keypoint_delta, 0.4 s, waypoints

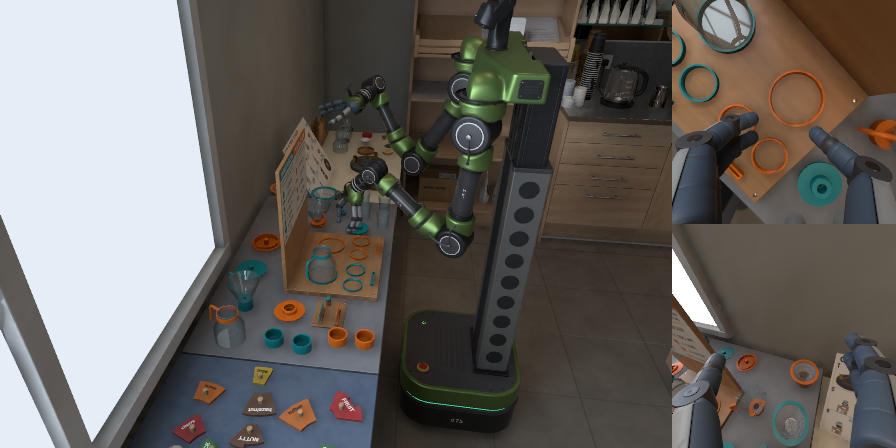R -38 678 1915, -91 34 -25, -27 0 96, 126, tips 0 -75 146, 12 74 147, -12 74 147. L 25 965 1586, -27 95 -18, -54 1 84, 55, tips 0 36 145, 12 -36 146, -12 -36 147. Base. Camera 1075, 0 52 85, 100 1 0

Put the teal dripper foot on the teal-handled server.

R500500501500500499500501499t500500500 L519530610582512557545513531t500501500i500500500m500499500 B500500500
